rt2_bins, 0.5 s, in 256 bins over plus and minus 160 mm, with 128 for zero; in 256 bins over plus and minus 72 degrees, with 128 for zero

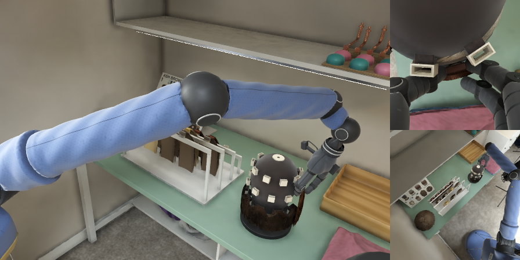R 382 -1093 202, 15 23 -96, 74 -67 -4, 22, tips 0 -23 177, 15 23 178, -15 19 177. Base. Camera -482 -799 850, 88 9 -47, 12 -99 5

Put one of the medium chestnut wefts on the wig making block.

0 128 128 128 128 128 128 201 128 120 129 128 136 129 128 133 128 128 128 128
